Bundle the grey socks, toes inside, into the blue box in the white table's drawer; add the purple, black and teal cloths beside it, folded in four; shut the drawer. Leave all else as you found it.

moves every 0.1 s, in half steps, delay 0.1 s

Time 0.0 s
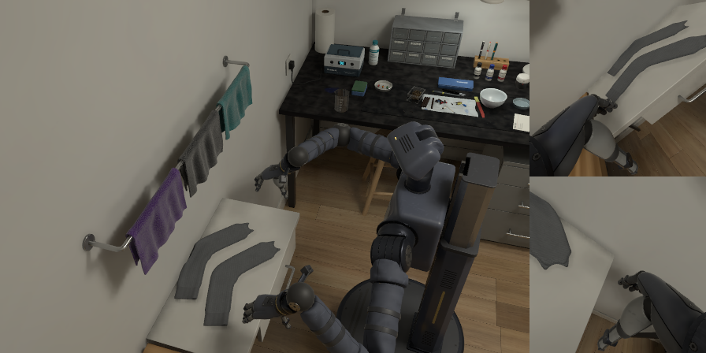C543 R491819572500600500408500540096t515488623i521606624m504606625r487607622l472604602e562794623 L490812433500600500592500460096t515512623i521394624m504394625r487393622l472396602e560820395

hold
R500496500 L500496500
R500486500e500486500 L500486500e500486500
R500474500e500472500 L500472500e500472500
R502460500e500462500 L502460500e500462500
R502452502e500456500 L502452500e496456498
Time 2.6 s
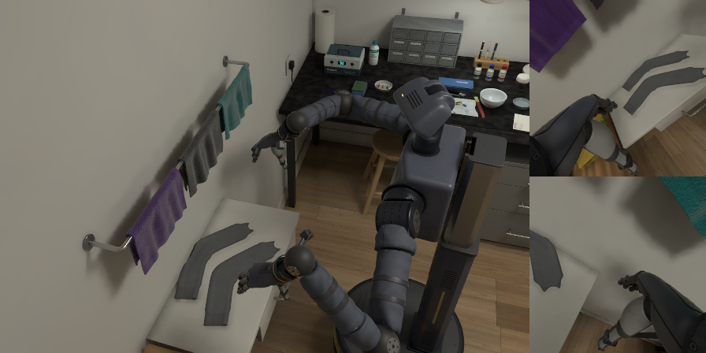C543 R491782571500600500408500540096t515488623i521606624m504606625r487607622l472604602e562757623 L490775433500600500592500461096t515512623i521394624m504394625r487393622l472396602e560782395

R514510503503500510500t500506502i500497501r500495500l500497502 L503504536500502500500
R522516504505500514500t500502501m500497500r500497500l500498501 L502508556500506500500
R526520504507500517500t500510502i500494502r500494500l500495503 L504510572500506500500
R528522504510500519500t500523503i500487503m500495501 L506510580500506500500
R530522502510500519500t500504500i500496500m500495500r500495500l500496502e522508522 L506510580500506500500
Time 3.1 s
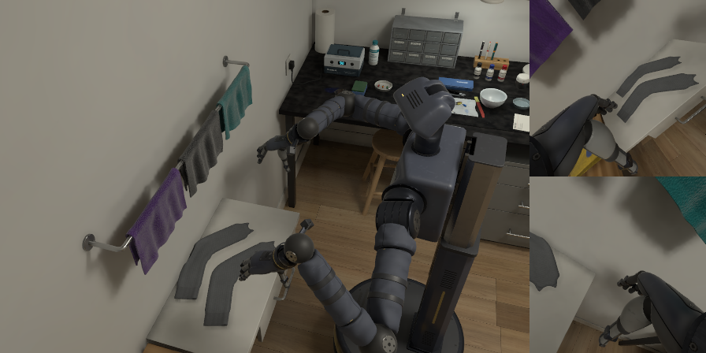C543 R497786573487599506409485539084t515501626i521597627m504602626r488599622l472598605e566761628 L491777448500600500590499457096t515512623i521394624m504394625r487393622l472396602e557778395

R530522504508500519500m500496500r500495500e522504520 L504512578500506502500
R530522504508500519500t500494497i500499498m500493499r500495500l500497501e522496522 L504512578502506502500
R530524504510500519500i500498499m500495500r500495500l500496502e518490519 L504512578502506500500
R528522504510500519500t500503500i500494500m500493500r500495500l500498501e513482515 L504510578502506500500
R528524504508500519500t500506500i500495500m500495500r500495500l501495502e511482511 L504510578500506500500
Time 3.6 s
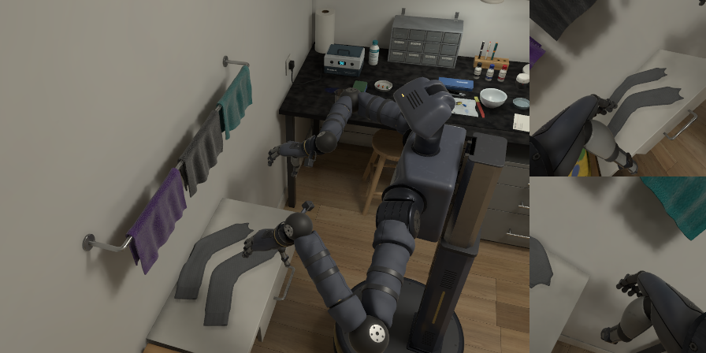C543 R504792574468594514414466537077t515501624i521593625m504593625r488591622l472593608e571759633 L492781469500600500588500452096t515512623i521394624m504394625r487393622l472396602e550763393

R528522504508500519500i500495500m500495500r500495500l501494502e509486509 L504510578500506500500
R530522502507500517500t500505500i500496500m500495500r500495500l500496501e502480506 L506512578502506502500
R528522500507500517500t500505500i500495500m500495500r500495500l500496500e483430487 L506512576502506502500
R526522494507498515500t500505500i500495500m500495500r500495500l500497500e465388467 L503510568502504500500
R522518502507500513500t500504500i500495500m500495500r500495500l500496500e460376447 L503508560502504500500
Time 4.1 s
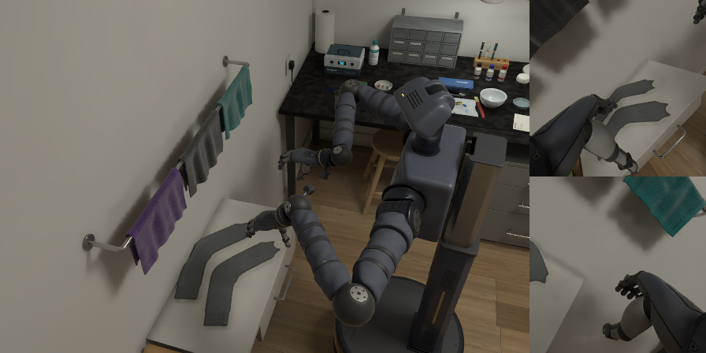C543 R511798574451585520422447533059t515510624i521583625m504584625r488582622l473585609e569745631 L493784491500600499585499447096t515512623i521394624m504394625r487393622l472396602e539734399

R519516507507502509500t500505500i500495500m500495500l500496500e466406447 L502506546502504500500
R513510507505502508500t500508500m500498500e477442460 L501504534
R508506503t501520497i500490499m500495499e488472477 L500502520
Rt500502500i500498500m500499500
Rt500494500i500502500 L500498500
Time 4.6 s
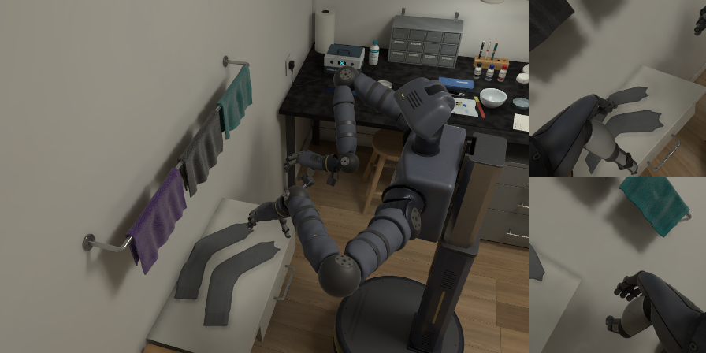C543 R513800575447582523425443532037t516524623i521575625m504578625r488580622l473581609e564730623 L493785497500600500584500446096t515512623i521394624m504394625r487393622l472396602e533724406

hold
R500500500
hold
B500500498
B500500490
B500500477
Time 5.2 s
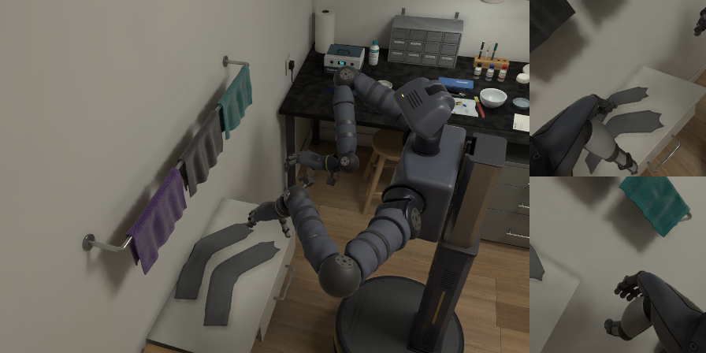C543 R514800576448582523425443533050t515514624i521579625m504579625r488580622l473581609e565730623 L493785498500600500584500446096t515512623i521394624m504394625r487393622l472396602e533724407

R500500502 B500500464
L500500504 B500500453
R502500504 L500500504500502500500 B500500443
B500500435
L502498502 B500500429
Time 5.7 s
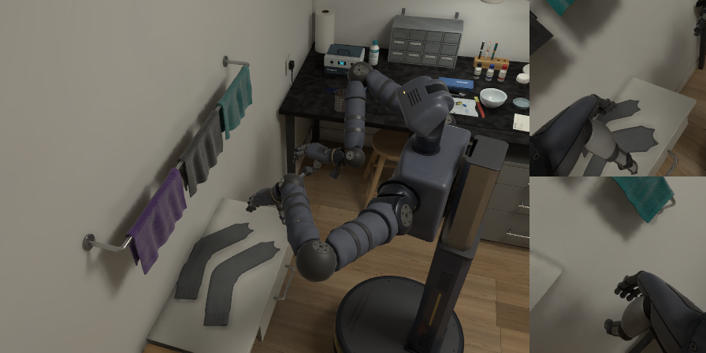C543 R528800595453582532432443546050t515514624i521579625m504579625r488580622l473581609e586730632 L492785522500600500572500430096t515512623i521394624m504394625r487393622l472396602e515724424

R502500502 B500500425
B500500423
B500500422
L500500500 B500500424
L500500500 B500500428
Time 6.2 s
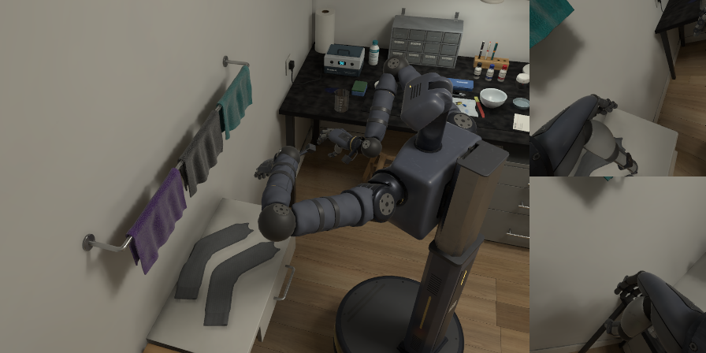C543 R552800616463582543446443562050t515514624i521579625m504579625r488580622l473581609e621730636 L499785554500600500551500414096t515512623i521394624m504394625r487393622l472396602e494724458

B500500435
B500500443
B500500453
R498498498 B500500463
L498500496 B500500475
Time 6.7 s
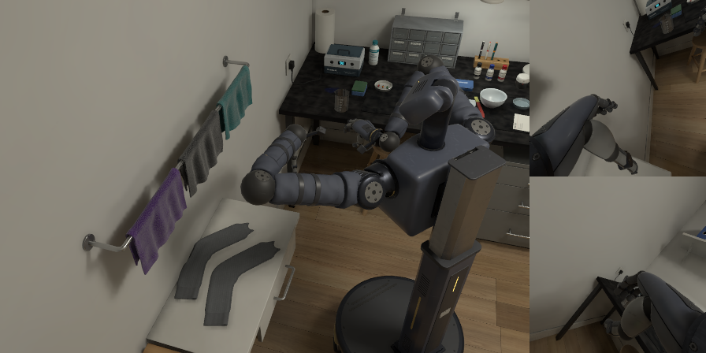C543 R577800628473582550462443573050t515514624i521579625m504579625r488580622l473581609e645730634 L511785581500600500531500405096t515512623i521394624m504394625r487393622l472396602e485724484

B500500488
R498500498 B496500498
B488500501
B476500501
L504496494 B465500501
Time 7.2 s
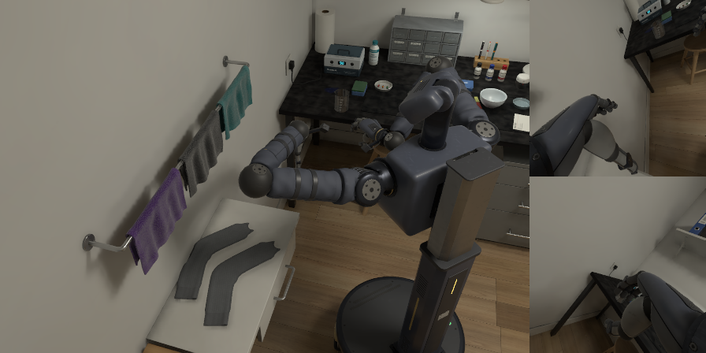C543 R580801627475582551463443574050t515514624i521579625m504579625r488580622l473581609e650730628 L514785580500600500529500404096t515512623i521394624m504394625r487393622l472396602e487724482

R504496494 B455500501
B447500501
B441500501
B436500501
B433500501
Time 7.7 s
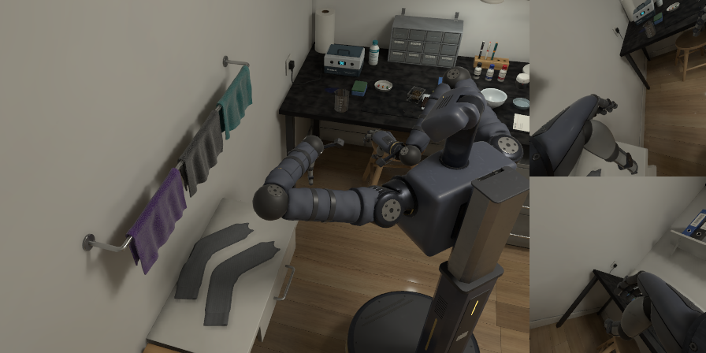C543 R593800599474582551463443573050t515514624i521579625m504579625r488580622l473581609e662730603 L527785552500600500529500404096t515512623i521394624m504394625r487393622l472396602e500724456

B433500501
B435500501
B438500501
B444500501
B451500501
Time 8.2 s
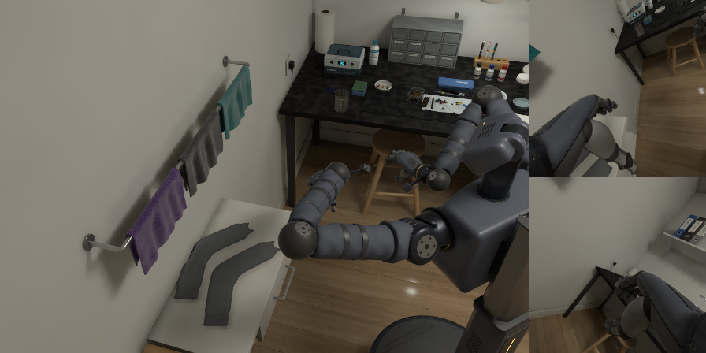C543 R609800568474582551463443573050t515514624i521579625m504579625r488580622l473581609e677730572 L543785521500600500529500404096t515512623i521394624m504394625r487393622l472396602e515724425

B460500501
R498502504500500500500 B470500500
R498502504 B481500500
hold
B499500506
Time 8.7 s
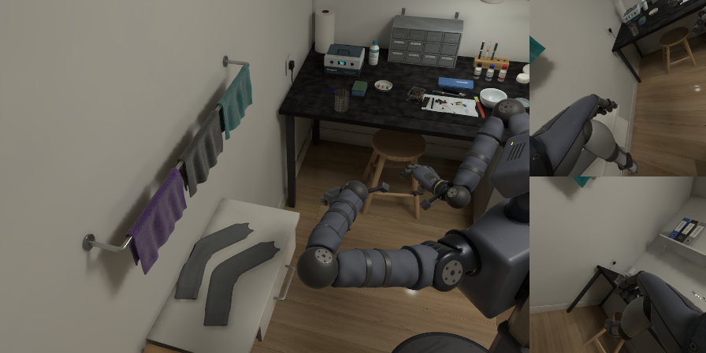C543 R615800555474582551463442573050t515514624i521579625m504579625r488580622l473581609e683730560 L549785508500600500529500404096t515512623i521394624m504394625r487393622l472396602e522724412

B501500516
B500500529
L500498494 B500500540
R498498496 B500500550
L498500498500498500500 B500500559
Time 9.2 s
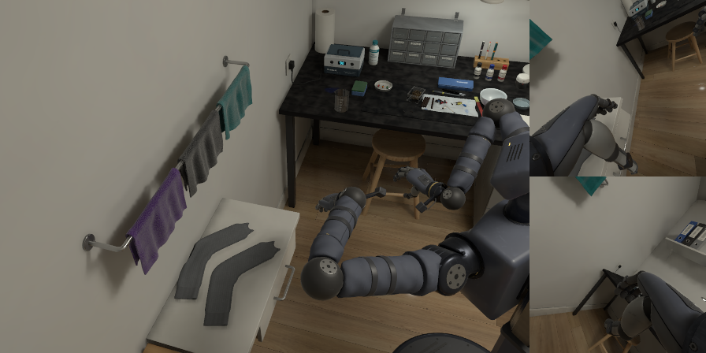C543 R604800551469582548456443569050t515514624i521579625m504579625r488580622l473581609e669730562 L543785498500600500538500408096t515512623i521394624m504394625r487393622l472396602e526725397

R498500500 L498502500 B500500566
B500500572
B500500576
B500500578
R500500498 B500500579
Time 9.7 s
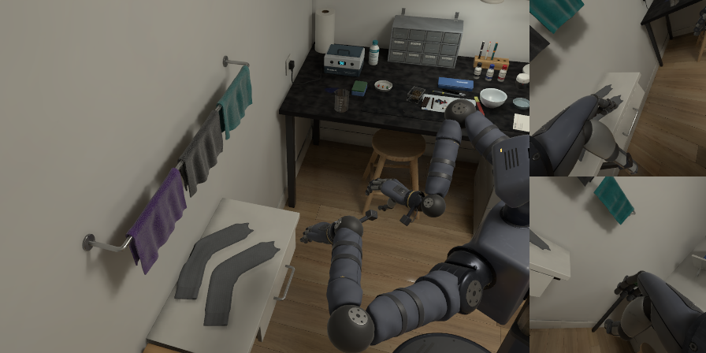C543 R576800534458582539440443556050t515514624i521579625m504579625r488580622l473581609e636730561 L531785466500600500562500421096t515512623i521394624m504394625r487393622l472396602e542725363

B500500577
B500500574
B500500569
L502498500 B500500563
B500500554
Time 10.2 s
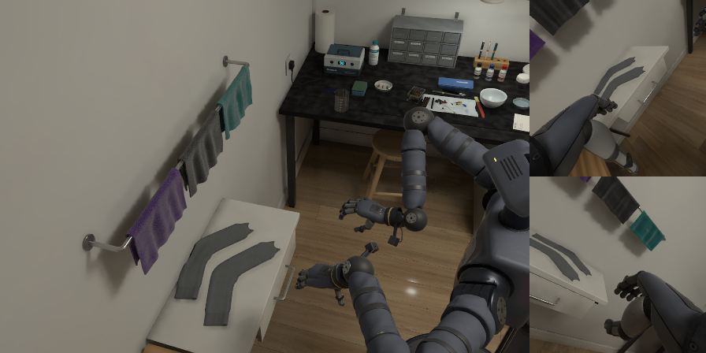C543 R554800508449582526427443537050t515514624i521579625m504579625r488580622l473581609e604730551 L529785431500600500581500441096t515512623i521394624m504394625r487393622l472396602e567725336

R502500502 B500500545
L500500502 B500500534
R500500504 B500500523
L500500504 B500500511
R500500504
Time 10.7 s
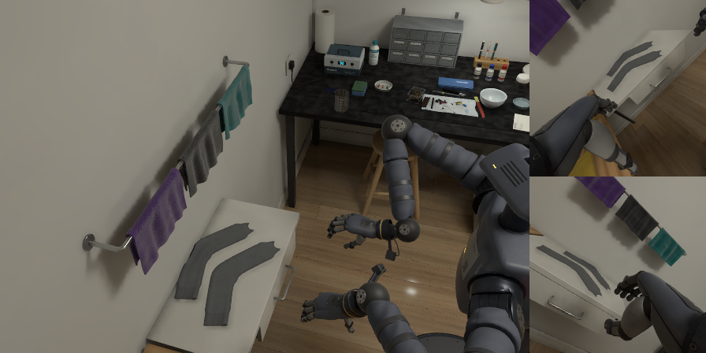C543 R546800494446582519422443527050t515514624i521579625m504579625r488580622l473581609e592730545 L532785414500600500588500453096t515512623i521394624m504394625r487393622l472396602e579724326

hold
hold
hold
hold
R500502500
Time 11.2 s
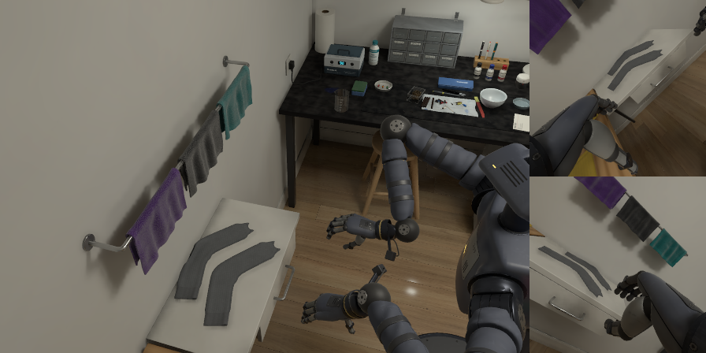C543 R546800494446582519423443527050t515514624i521579625m504579625r488580622l473581609e592730545 L531785414500600500588500453096t515512623i521394624m504394625r487393622l472396602e579724326

R500506498494500498500
R499512492488502495500e500506502
R501520486479504492500e498506498
R500528480471506488500e500514504
R502536474463508485500e500520506
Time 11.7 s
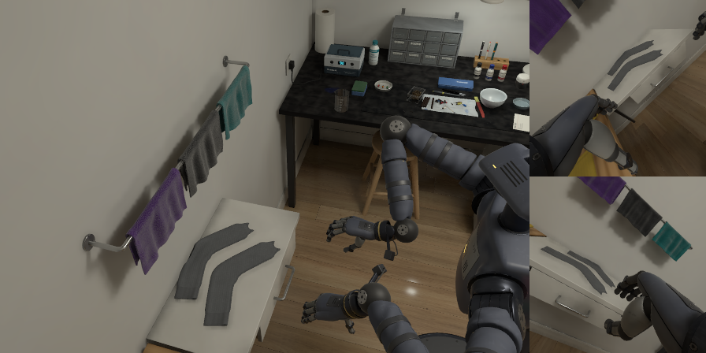C543 R546805491451587508420452537050t515514624i521579625m504579625r488580622l473581609e592732546 L531785414500600500588500452096t515512623i521394624m504394625r487393622l472396602e579724327

R501540468454512482500e501524508
R503542460446516480500e498524506
R506544451438522477500e498530506
R508542445430526473500e503534512
R509538437423532468500e505538516
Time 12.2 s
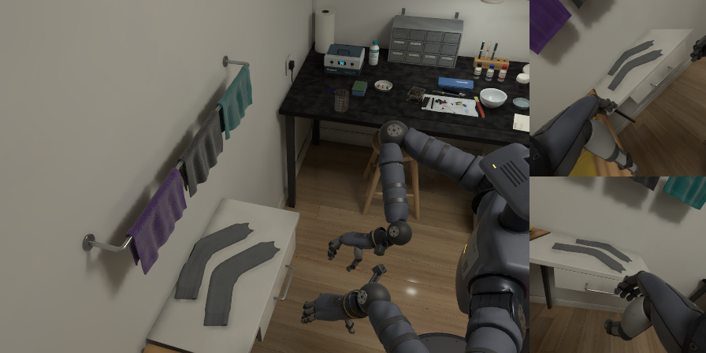C543 R547815479465590473423489562050t515514624i521579625m504579625r488580622l473581609e592740548 L531785414500600500588500452096t515512623i521394624m504394625r487393622l472396602e579724326

R509530431417538464500e505538514
R506520427411546461500e507542513
R502506426406552455500e509542513
R498492424402558450500e511544515
R488476427397564446500e513546515
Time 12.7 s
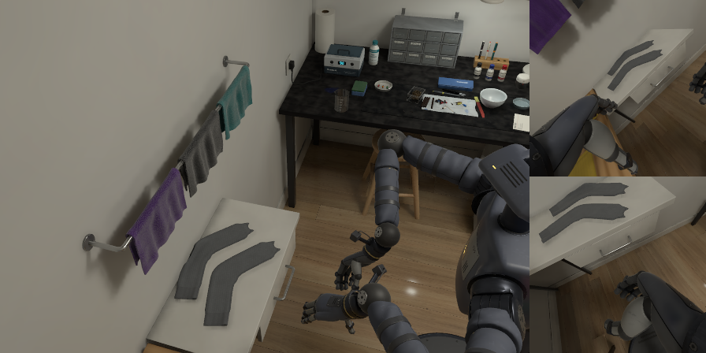C543 R549819458470556423463568563050t515514624i521579625m504579625r488580622l473581609e594751551 L531785414500600500588500453096t515512623i521394624m504394625r487393622l472396602e579724326

R477464434395568440500e515552515
R464450447390570434500e517550513
R449438464388572429500e519548513
R434428483384570425500e521548512
R422422506380568423500e525550514
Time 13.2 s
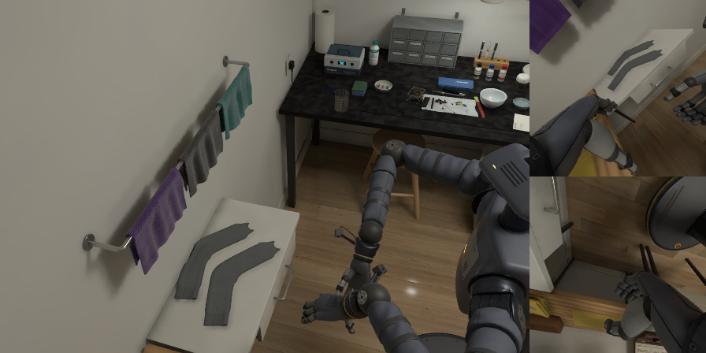C543 R538805443432503427534590472050t515514624i521579625m504579625r488580622l473581609e598765553 L531785414500600500588500453096t515512623i521394624m504394625r487393622l472396602e579724326

R418428529380564425500e525550510
R429446536384554433500e522552502
R450476526395542444500e515554493
R469504514408534455500e509554483
R479524512417530462500e506554477
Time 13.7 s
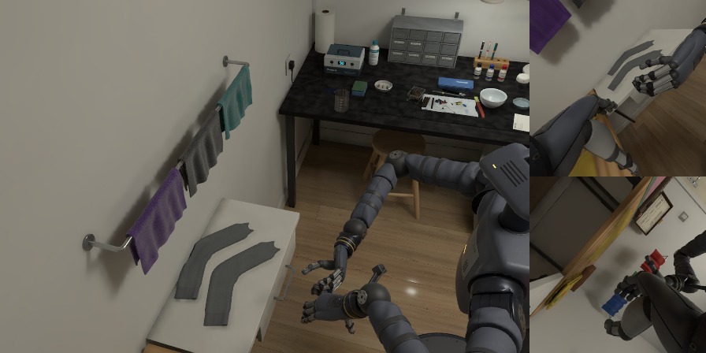C543 R519792451404503471529491405050t515514624i521579625m504579625r488580622l473581609e602778553 L532785414500600500588500453096t515512623i521394624m504394625r487393622l472396602e579724326

R483534519423532466500e506552475
R484542529427534468500e508550475
R487550539431536469500e510548475
R492556545436536473500e510544475
R498560546442538476500e512542475
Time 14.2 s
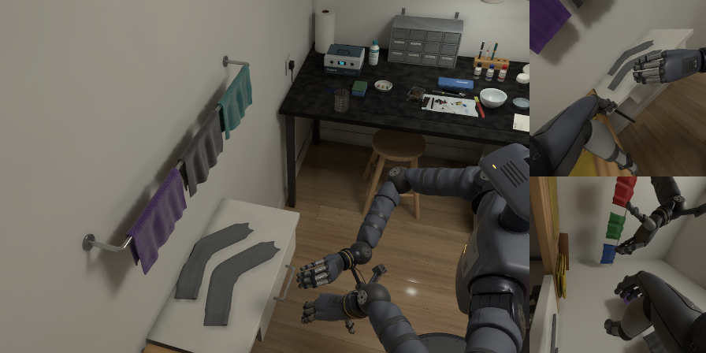C543 R514803460403522493489428432050t515514624i521579625m504579625r488580622l473581609e605791547 L531785414500600500588500453096t515512623i521394624m504394625r487393622l472396602e579724326

R504564548446538478500e512540475
R510566549452538480500e512536477
R516566547459538483500e512534479
R519562543465536485500e510530479
R523558540469532488500e511526481
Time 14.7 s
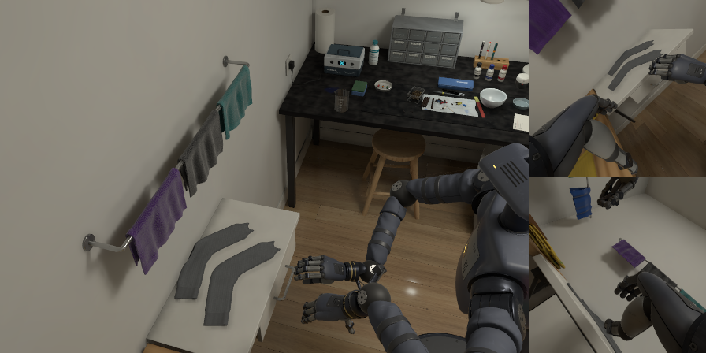C543 R517822473409541511457412479050t515514624i521579625m504579625r488580622l473581609e608801541 L532785414500600500588500452096t515512623i521394624m504394625r487393622l472396602e579724326

R525552536473530490500e511522483
R526548530479526492500e509520485
R524540524483522493500e509518487
R522532520488520495500e507514489
R517524517490516495500e505510492
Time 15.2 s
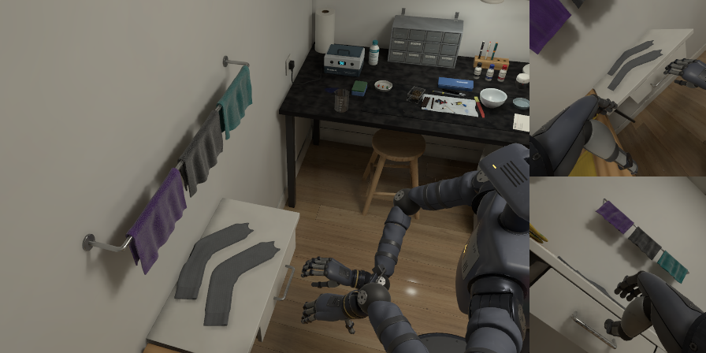C543 R524836483418552523449415512050t515514624i521579625m504579625r488580622l473581609e611806537 L531785414500600500588500452096t515512623i521394624m504394625r487393622l472396602e579724326

R513516511494510496500e504506496
R506508506
R502504502500502498500
R500500500
R500498498500500500500
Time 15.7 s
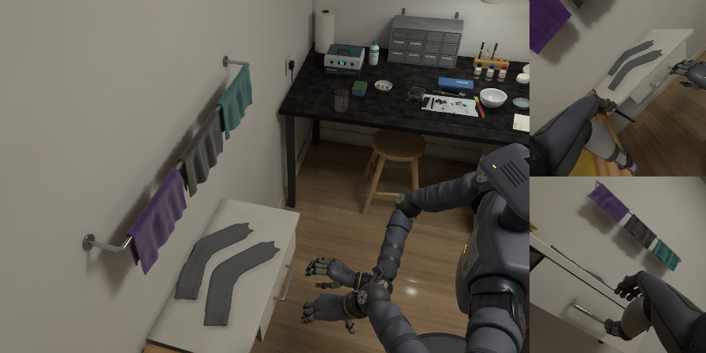C543 R526838485420555526448416517050t515514624i521579625m504579625r488580622l473581609e611807537 L531785414500600500588500453096t515512623i521394624m504394625r487393622l472396602e579724326

hold
R498502500t500502500i500499500r500499500
R494508502500500502500t500501500m500499500
R488514503r500498500l500498500
R480522504502500504500t500507500i500497500m500498500
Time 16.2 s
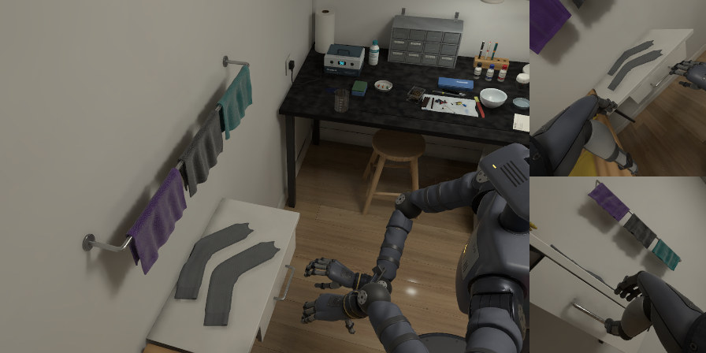C543 R525840485420554526449416517048t515515624i521578625m504579625r488579622l473581609e611807536 L532785414500600500588500453096t515512623i521394624m504394625r487393622l472396602e579724326

R474526506502500506500t500503500i500497500m500496500r500497500l500497500
R472528506502500506500t500508500i500496500m500498500
R470526506500500506500t501516497i500491499m500495499r500497500l500497500
R471526508500500506500t500503500i500498500m500498500
R471524508t500508498i500494499m500495499r500497500l500497500
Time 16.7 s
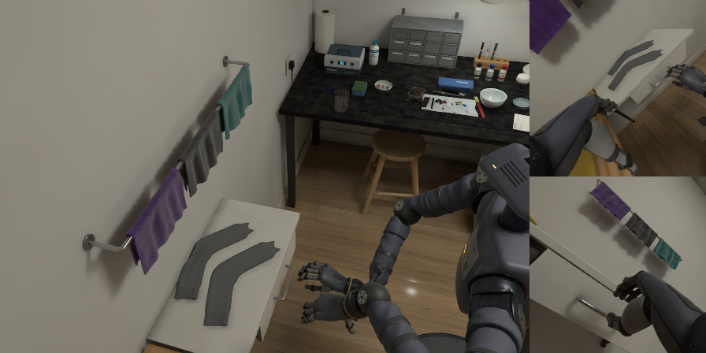C543 R516847487417548527454413515029t516528623i521571625m504573625r488575622l473576609e609809530 L531785414500600500588500453096t515512623i521394624m504394625r487393622l472396602e579724326

R471524508502500504500t499495501i500501500m500501500
R471522508t499495501i500500501m500497500r500496500l500497500e484498473
R469522509500500502500t500499501i500500501m500500501e484496475
R467518511t500499501m500497500r500497500l500497500
R471516510t501505500i500496499m500499500
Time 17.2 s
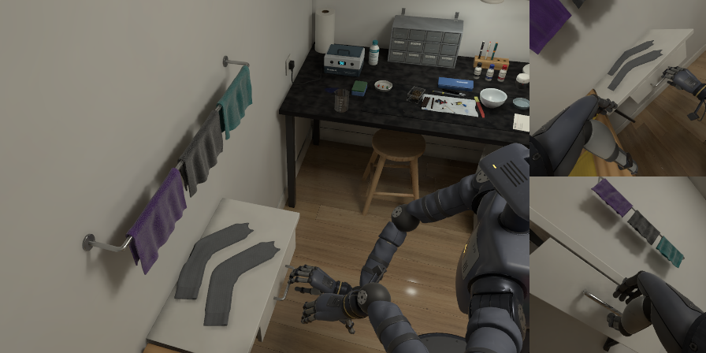C543 R508853489416547527456412515029t515526624i521569626m504571625r488570622l472572609e606809523 L531785414500600500588500453096t515512623i521394624m504394625r487393622l472396602e579724327

R475512508t501511497i500493498m500497499l500498500
R481508508t500501500i500498500m499500500
R486506505t499495501i500502501m500499501
Rm500499501
Ri500502500
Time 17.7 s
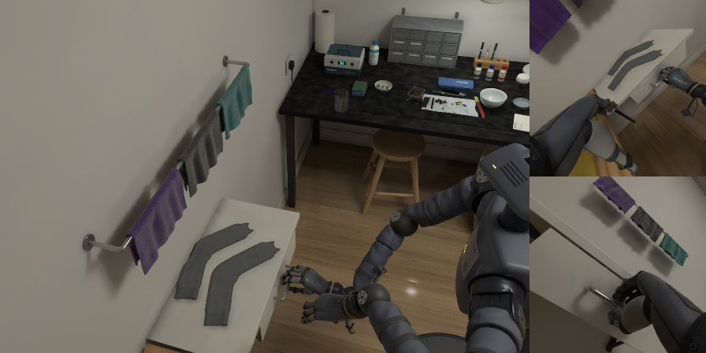C543 R504855490416547527456412515026t515527624i521567625m504569626r488569622l472571609e604809519 L531785414500600500588500453096t515512623i521394624m504394625r487393622l472396602e579724326

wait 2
Rt500505500i500496500m500494500r500495500l500495500
hold
Ri500496500m500494500r500495500l500495500
Rt500504500i500496500m500494500r500495500l500494500
Ri500496500m500494500r500495500l500494500
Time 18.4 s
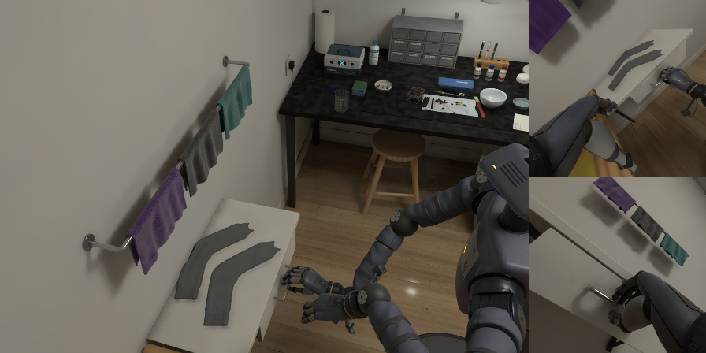C543 R504855490416547527456412515015t515531624i521563625m504561626r488563622l472564609e604809519 L531785414500600500588500453096t515512623i521394624m504394625r487393622l472396602e579724326

Rt500504500i500495500m500494499r500495500l500494500
Rt500504500i500495500m500494499r500495500l500494500
Rt500504500i500495500m500495500r500495500l500494500
Rt500504500i500495500m500501500r500495500l501495500
Rt500504500i500495500m500501500r500500499
